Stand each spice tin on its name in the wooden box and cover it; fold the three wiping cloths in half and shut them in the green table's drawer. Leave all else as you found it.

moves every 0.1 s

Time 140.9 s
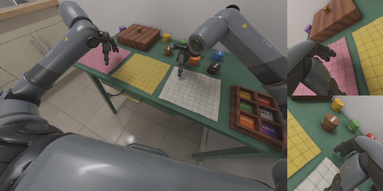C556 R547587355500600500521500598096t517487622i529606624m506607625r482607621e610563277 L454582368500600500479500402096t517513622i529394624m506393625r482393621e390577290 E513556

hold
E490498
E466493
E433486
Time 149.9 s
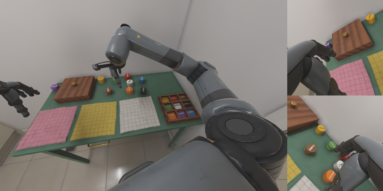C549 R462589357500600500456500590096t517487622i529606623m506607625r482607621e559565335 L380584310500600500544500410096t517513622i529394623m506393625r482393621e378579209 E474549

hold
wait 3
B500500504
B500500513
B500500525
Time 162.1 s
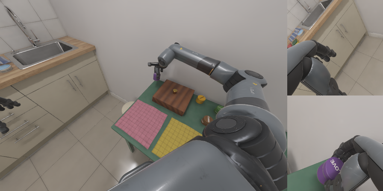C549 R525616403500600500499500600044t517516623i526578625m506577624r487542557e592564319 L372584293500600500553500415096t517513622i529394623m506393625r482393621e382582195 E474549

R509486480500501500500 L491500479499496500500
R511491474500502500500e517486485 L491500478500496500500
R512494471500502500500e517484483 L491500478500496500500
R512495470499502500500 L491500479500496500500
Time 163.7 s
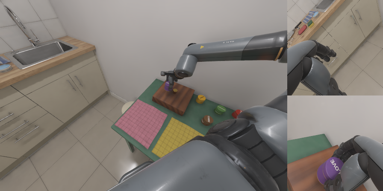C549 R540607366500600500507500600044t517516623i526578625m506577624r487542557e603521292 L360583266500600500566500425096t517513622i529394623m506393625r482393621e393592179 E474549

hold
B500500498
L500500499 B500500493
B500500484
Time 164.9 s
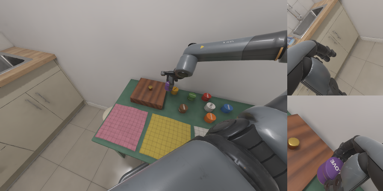C549 R541608366500600500508500600044t517516623i526578625m506577624r487542557e601521295 L361583266500600500566500425096t517513622i529394623m506393625r482393621e394592176 E474549

R501499499 B500500425
B500500422
Rt503520496m500491498r500501499 L500500500 B500500420
B500500419
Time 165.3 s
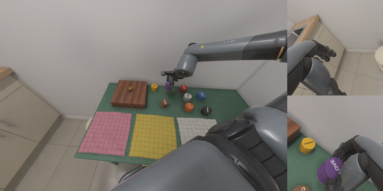C549 R541607366500600500508500600044t517516623i526578625m506577624r486543557e600520295 L361583266500600500566499425096t517513622i529394623m506393625r482393621e394592176 E474549

B500500417
L501499500 B500500417
B500500418
L500500500 B500500421
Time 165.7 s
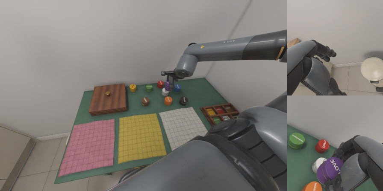C549 R541607366500600500508500600044t517517623i526578625m506577624r486543556e600520295 L361583266500600500566499425096t517513622i529394623m506393625r482393621e394592176 E474549

B500500423
B500500428
L500500499 B500500432
B500500437
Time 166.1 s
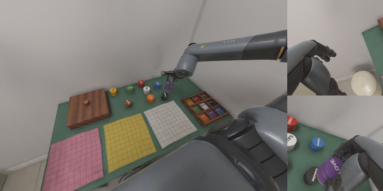C549 R541607366500600500508500600044t517517623i526578625m506577624r486543556e601520294 L361583266500600500566499425096t517513622i529394623m506393625r482393621e394592177 E474549

B500500443
R499500500 B500500449
B500500457
L499500499 B500500464
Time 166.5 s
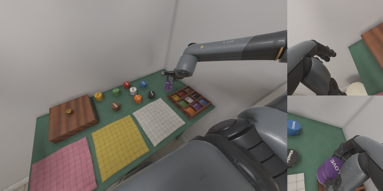C549 R541608366500600500508500600044t517517623i526578625m506577624r486543556e602521293 L361583266500600500566500425096t517513622i529394623m506393625r482393621e393592178 E474549

B500500472
B500500479
R499499500 L500500499 B500500488
R498499500 L500500498
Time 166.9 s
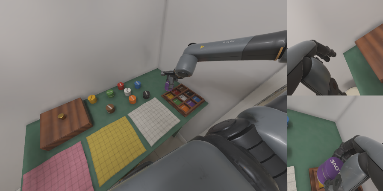C549 R541607366500600500508500600044t517517623i526578625m506577624r486543556e603521292 L360583266500600500566500425096t517513622i529394623m506393625r482393621e393592179 E474549

hold
hold
R500500500
R500500500500499500500
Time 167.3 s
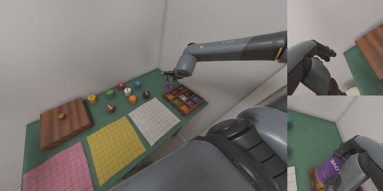C549 R540607366500600500508500600044t517517623i526578625m506577624r486543556e603521293 L361583266500600500566500425096t517513622i529394623m506393625r482393621e393592179 E474549

hold
hold
hold
R504501499t501519496
R509502498500501500500
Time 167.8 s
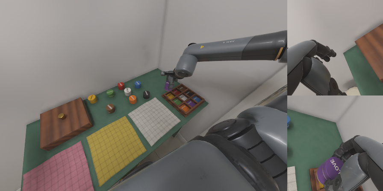C549 R541608366500600500507500600044t517516623i526578625m506577624r486543556e603520292 L361583266500600500566500425096t517513622i529394623m506393625r482393621e393592179 E474549

R515504496
R519506494500501500500
R523508493500502500500
R525508493
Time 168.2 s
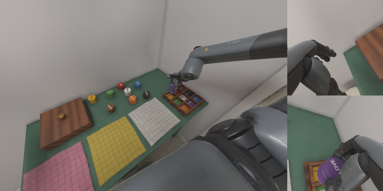C549 R549610364500600500509500600044t517516623i526578625m506577624r486543556e600513287 L361583266500600500566500425096t517513622i529394623m506393625r482393621e393592179 E474549

R527508493500501500500
R527509493500502500500
R527509493500502500500
R527509493500502500500
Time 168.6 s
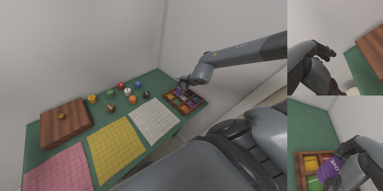C549 R561614361500600500511500599044t517516623i526578625m506577624r486543556e597507283 L360583266500600500566500425096t517513622i529394623m506393625r482393621e393592179 E474549

R527509493500502499500
R527509493500502499500
R527508493500502500500
R527509493
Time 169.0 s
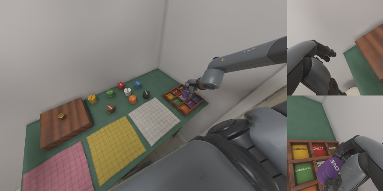C549 R573619358500600500514500599044t517516623i526578625m506577624r486543556e595505281 L360583266500600500566500425096t517513622i529394623m506393625r482393621e393592179 E474549

R524512494500501500500
R521515495
R516517498500501499500
R512518500
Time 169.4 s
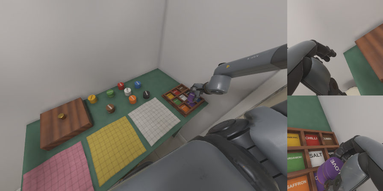C549 R582625356500600500516500599044t517516623i526578625m506577624r486543556e597507282 L360583266500600500566500425096t517513622i529394623m506393625r482393621e393592179 E474549

R508515500
R505510500500500500500
R502504500
hold
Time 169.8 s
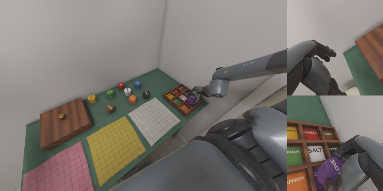C549 R585630356500600500516500599044t517516623i526578625m506577624r486543556e600511283 L360583266500600500566500425096t517513622i529394623m506393625r482393621e393592179 E474549

hold
R500500500
R500502500
R500504499
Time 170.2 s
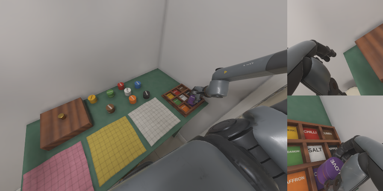C549 R585630356500600500516500599044t517516623i526578625m506577624r486543556e600511283 L360583266500600500566500425096t517513622i529394623m506393625r482393621e393592179 E474549

R500505499
R500505499
R501504499
R500505499
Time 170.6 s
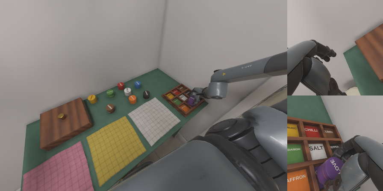C549 R585633356500600500516500599044t517516623i526578625m506577624r486543556e601513284 L360583266500600500566500425096t517513622i529394623m506393625r482393621e393592179 E474549

R500505500
R500505500
R500505500
R500505500
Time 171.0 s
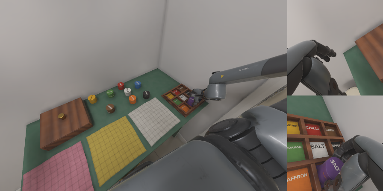C549 R585635356500600500516500599044t517516623i526578625m506577624r486543556e603515285 L360583266500600500566500425096t517513622i529394623m506393625r482393621e393592179 E474549

R500505500
R500504500
R500500500
hold
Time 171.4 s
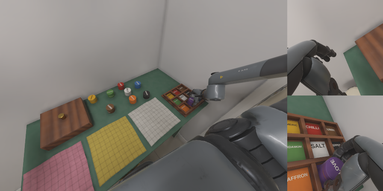C549 R585636356500600500516500599044t517516623i526577624m506577624r486543556e603516286 L361583266500600500566500425096t517513622i529394623m506393625r482393621e393592179 E474549

R500500500
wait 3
Rt502516498i500491499m500493499
R500500499t501506500i500497500m500497500
Rt500499500i500501500m500501500
Rt500499500i500501500
Rt500499500i500502500m500502500
Rt500498500i500502500m500502500
Rt500495500i500505500m500505500r500500501
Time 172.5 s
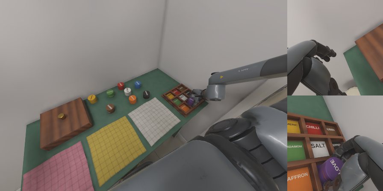C549 R585636356500600500516500599050t517513624i527580625m506579625r486543556e603516285 L360583266500600500566500425096t517513622i529394623m506393625r482393621e393592179 E474549

Rt500492500i501507500m500508500r500499505
Rt500494500r500497506
Rt500497500i500503500m500504500r500498507
Rr500499505
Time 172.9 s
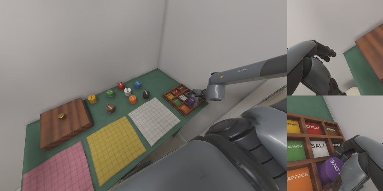C549 R585636356500600500516500599063t517507624i527586625m506586625r487541562e603516285 L360583266500600500566500425096t517513622i529394623m506393625r482393621e393592179 E474549

Rr500500504
hold
hold
R500495500
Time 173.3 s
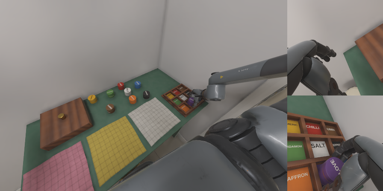C549 R585636356500600500516500599063t517507624i527586625m506587625r487541566e603516285 L360583266500600500566500425096t517513622i529394623m506393625r482393621e393592179 E474549

R500488500
R500481500
R499477501
R494477503
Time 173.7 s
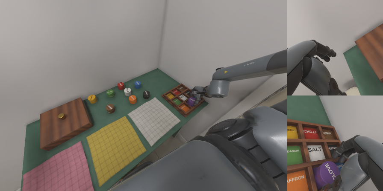C549 R585628356500600500516500599063t517507624i527586625m506587625r487541566e599510283 L360583266500600500566500425096t517513622i529394623m506393625r482393621e393592179 E474549

R488480506500499500500
R480487510501498499500
R474495513501497499500
R470499514500496499500
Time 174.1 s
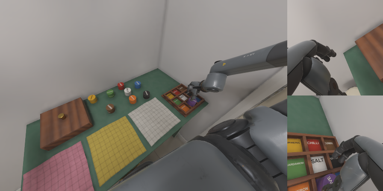C549 R577622360501600501513499599063t517507624i527586625m506587625r487541566e597508283 L361583266500600500566500425096t517513622i529394623m506393625r482393621e393592179 E474549

R469500515500497499500
R468500515501497499500
R468499515501497499500
R468499515501497499500
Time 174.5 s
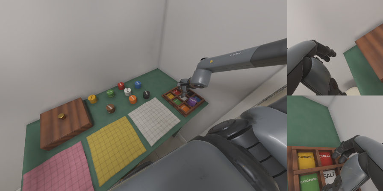C549 R563622366503600501508498600063t517507624i527586625m506587625r487541566e602516289 L361583266500600500566500425096t517513622i529394623m506393625r482393621e393592179 E474549

R469500515501496499500
R469500516501496499500
R469500515501497499500
R468500515500497499500
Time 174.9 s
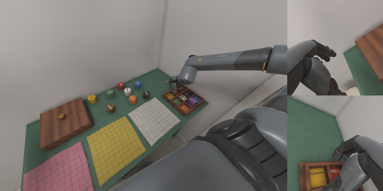C549 R549622373505600503503497600063t517507624i527586625m506587625r487541566e606531297 L360583266500600500566500425096t517513622i529394623m506393625r482393621e393592179 E474549

R468500515500497499500
R468500515501497499500
R468500515501496498500
R467500515501496498500
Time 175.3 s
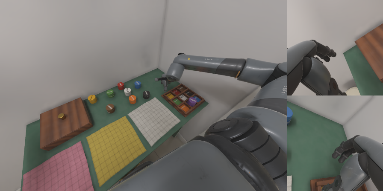C549 R535622380507600503498497600063t517507624i527586625m506587625r487541566e604550306 L360583266500600500566500425096t517513622i529394623m506393625r482393621e393592179 E474549

R468500515501497499500
R469500514501497499500
R468500514501497499500
R468499515501497499500
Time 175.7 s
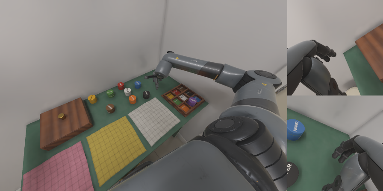C549 R520622386509600504493496600063t517507624i527586625m506587625r487541566e596563316 L360583266500600500566500425096t517513622i529394623m506393625r482393621e393592179 E474549

R469500515501497499500
R468500515501496499500
R469500515501496499500
R469499515502497499500
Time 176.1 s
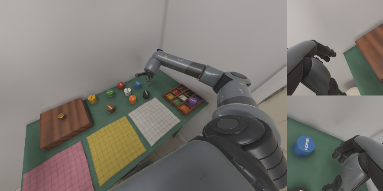C549 R507622393510599505488496599063t517507624i527586625m506587625r487541566e584570324 L361583266500600500566500425096t517513622i529394623m506393625r482393621e393592179 E474549

R468499514502497499500
R468500514501497499500
R469500515501497499500
R472503514501497499500
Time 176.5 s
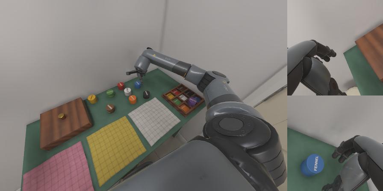C549 R493622399512599507484495599063t517507624i527586625m506587625r487541566e571573330 L361583266500600500566500425096t517513622i529394623m506393625r482393621e393592179 E474549

R476507511501497499500
R485514507
R493518503
R499517501
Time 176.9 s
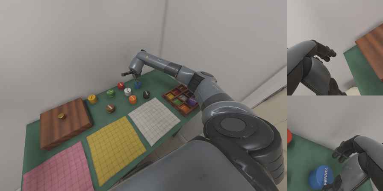C549 R485628403513599508481495598063t517507624i527586625m506587625r487541566e563575331 L361583266500600500566500425096t517513622i529394623m506393625r482393621e393592179 E474549

R501514500
R500507500
R500502499
hold
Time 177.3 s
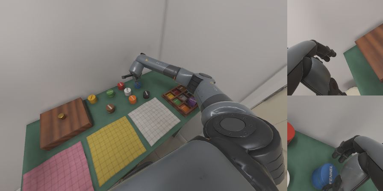C549 R485631403513599508481494598063t517507624i527586625m506587625r487541566e562577331 L361583266500600500566500425096t517513622i529394623m506393625r482393621e393592179 E474549

hold
R502506501
R504512501
R503515500
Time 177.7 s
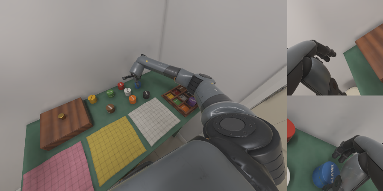C549 R486634403513599508481494598063t517507624i527586625m506587625r487541566e563577331 L361583266500600500566500425096t517513622i529394623m506393625r482393621e393592179 E474549

R501513500e499508497
R500508500
R500503500
hold
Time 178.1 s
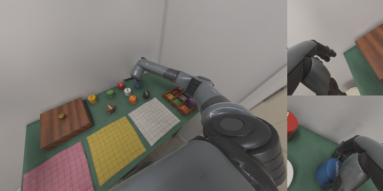C549 R486638403513599508481494598063t517507624i527586625m506587625r487541566e562580330 L361584266500600500566500425096t517513622i529394623m506393625r482393621e393592179 E474549

hold
Rt500506500i499494500m500494500
Rt500512500i499489500m500489500
Rt500512500i499488500m500488500
Rt500501500i500500499m500499500
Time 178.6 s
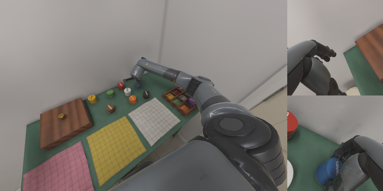C549 R486638403513599508481494598047t516514624i526578625m506577625r487541566e562580330 L361584266500600500566500425096t517513622i529394623m506393625r482393621e393592179 E474549

Rt501505499i500500499m500500499r500500499
Rt501513498i500497499m500497498r500500497
Rt501518497i499492499m500493498
Rt501515498r500500497
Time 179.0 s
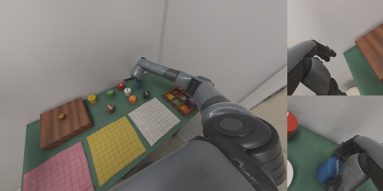C549 R486638403513599508481494598046t517517623i526579624m506579624r487541564e562580330 L361584266500600500566500425096t517513622i529394623m506393625r482393621e393592179 E474549

Rt501518497i499488499m500489498r500500497
Ri499488499
Rm500489498r500500497
Rt502519497
Rr500501497
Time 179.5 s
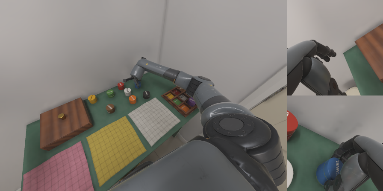C549 R486638403513599508481494598045t516516623i526578624m506577624r487541560e562580330 L361584266500600500566500425096t517513622i529394623m506393625r482393621e393592179 E474549

R500497500
R500492500
R500485500r500501498
R500478499
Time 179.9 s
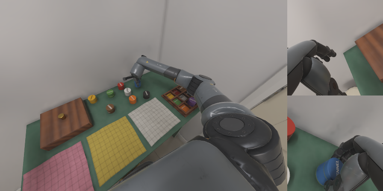C549 R486633403513599508481494598045t516516623i526577624m506577624r487542557e563578330 L361584266500600500566500425096t517513622i529394623m506393625r482393621e393592179 E474549

R501473499
R502469500
R505472498
R513479495500502500500
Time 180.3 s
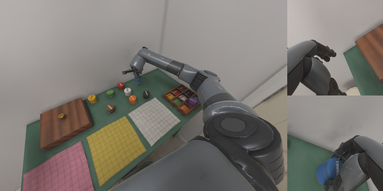C549 R488621402513599508481494598045t516516623i526577624m506577624r486542556e565573331 L361584266500600500566500425096t517513622i529394623m506393625r482393621e394592179 E474549

R521487492500503500500
R529495491499504500500
R532500489499504500500e527498489
R532500489500504500500
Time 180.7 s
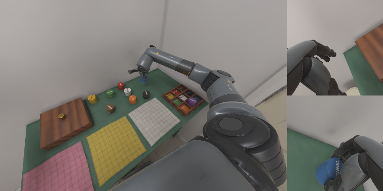C549 R501619398513599507487494599045t516516623i526577624m506577624r486542556e575571328 L360583266500600500566500425096t517513622i529394623m506393625r482393621e393592179 E474549

R532500489500504500500
R532500489500504500500
R532500488499504500500
R532500489499504500500
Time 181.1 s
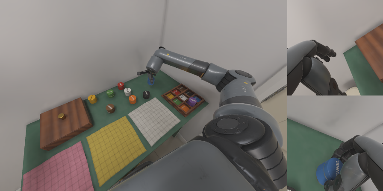C549 R515619393513599507493494600045t516516623i526577624m506577624r486542556e587567322 L360583266500600500566500425096t517513622i529394623m506393625r482393621e393592179 E474549

R533500489500504500500
R533500489500504500500
R532499489500504500500
R532500488499504500500
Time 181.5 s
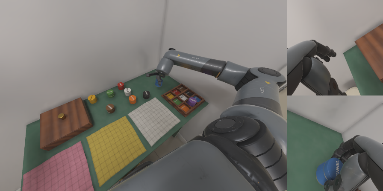C549 R529619388513599506499494600045t516516623i526577624m506577624r486542556e597559314 L360583266500600500566500425096t517513622i529394623m506393625r482393621e393592179 E474549

R532500489499504500500
R533500489500504499500
R533500489500504499500
R532499489499504500500
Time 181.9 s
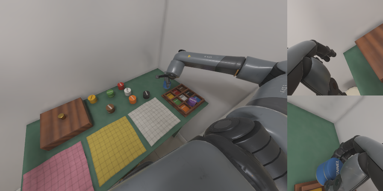C549 R544619383514599505505494600045t516516623i526577624m506577624r486542556e604548306 L360583266500600500566500425096t517513622i529394623m506393625r482393621e393592179 E474549

R532499489499504500500
R532500489500504500500
R533500489500504500500
R533499488500505500500
